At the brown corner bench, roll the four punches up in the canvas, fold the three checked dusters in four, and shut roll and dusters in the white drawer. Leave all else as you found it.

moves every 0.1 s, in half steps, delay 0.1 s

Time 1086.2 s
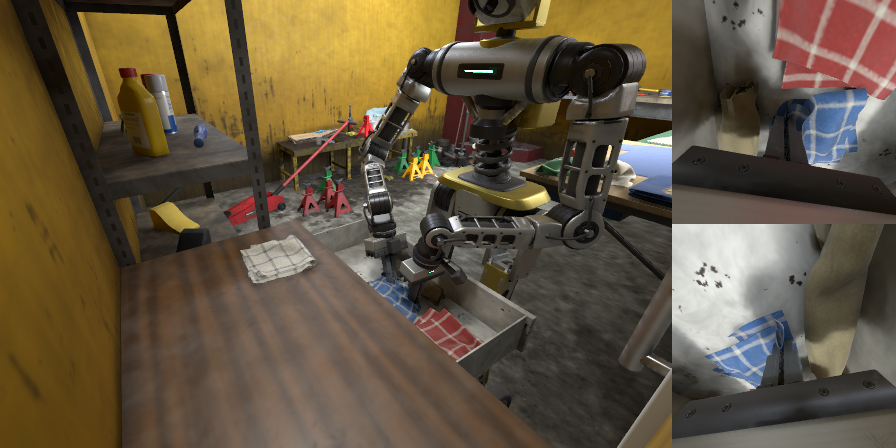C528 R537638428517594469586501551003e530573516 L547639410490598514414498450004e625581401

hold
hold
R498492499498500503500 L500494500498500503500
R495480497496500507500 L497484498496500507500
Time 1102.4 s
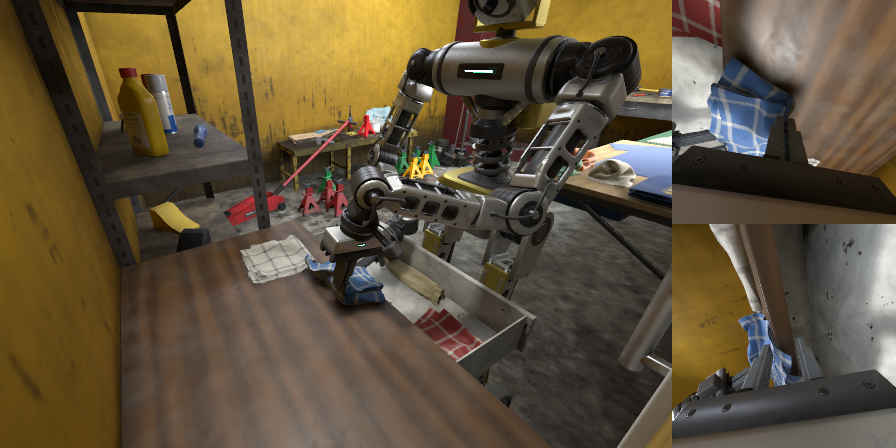C528 R506614412425525439519597516034e537576513 L500602380475597505417481448004e583565387

R501496498
R500496500500502500495
R500496500500502500495
R501496498
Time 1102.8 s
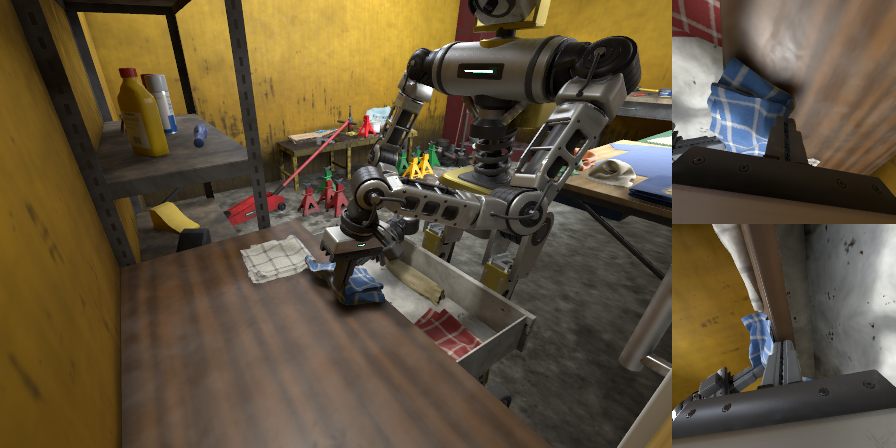C528 R507613412424524440519597515002e538576513 L500602380475597505417481448004e583565387

hold
R500498500
hold
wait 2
R503500499500502500500
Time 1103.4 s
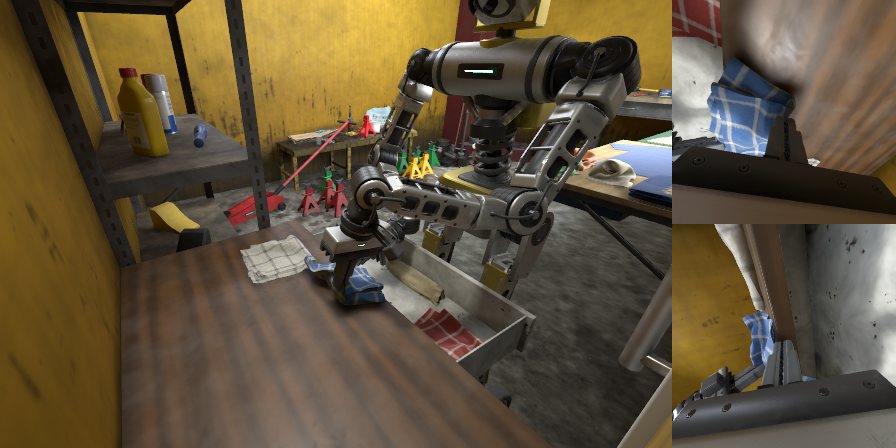C528 R507612412424524439519597515002e538576513 L500602380475597505417481448004e583565387

R507500500500504500500 L500502500
R510500499500508500500 L500504500
R513500498502510501500e510506483 L502506501
R514498497500510500500 L502506501
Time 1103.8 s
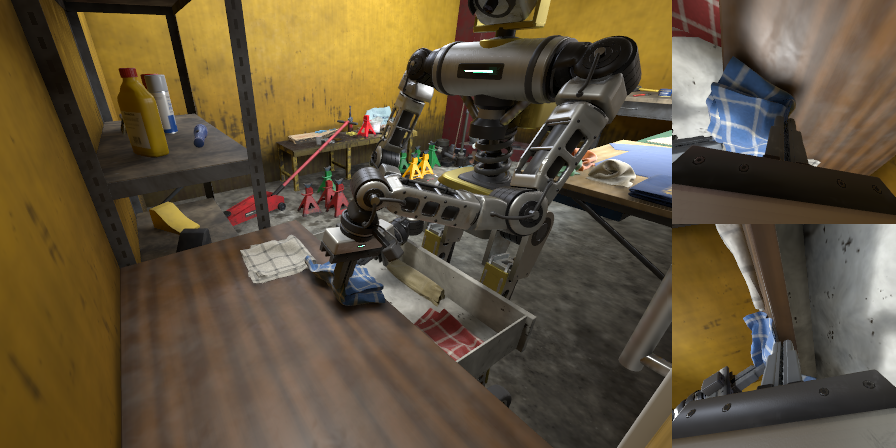C528 R509612411421524444519597515002e540578510 L500603380475597505417481448004e584566387

R514498497500510500500 L502504501
R514500497500510500500 L502504501
R514500497500510500500 L502504501
R514500497500510500500 L500504500
